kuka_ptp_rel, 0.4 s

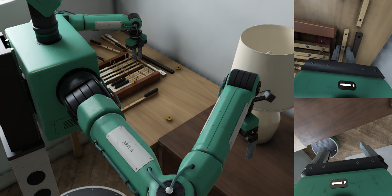R joints 18 88 -6 120 -85 102 -149, 416 -479 1058, 0 0 -100, 0 -100 0, 110. L joints 46 61 -55 85 -109 83 -61, 587 484 805, 0 -1 -100, 98 17 0, 22. Torso joints 639. Base. Camera -146 -1037 1824, 36 71 -61, 87 -49 -5

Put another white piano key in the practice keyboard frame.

R: PTP_REL {A1 0.03, A2 -0.05, A3 0.00, A4 0.00, A5 -0.03, A6 0.05, A7 0.01}
L: PTP_REL {A1 -0.19, A2 -0.21, A3 -0.14, A4 -0.30, A5 -0.16, A6 -0.36, A7 -0.07}
